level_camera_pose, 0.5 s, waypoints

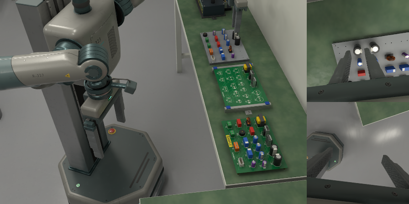R -177 772 685, 0 100 0, -37 0 -93, 128. L 321 964 1497, 0 100 -1, 8 -1 -100, 35. Base. Camera 1039, -5 69 72, 100 7 0
R456693421500600500463500407128 L580741624500600499508499400035 B500500500

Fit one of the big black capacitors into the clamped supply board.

L580749624500600500508500400035
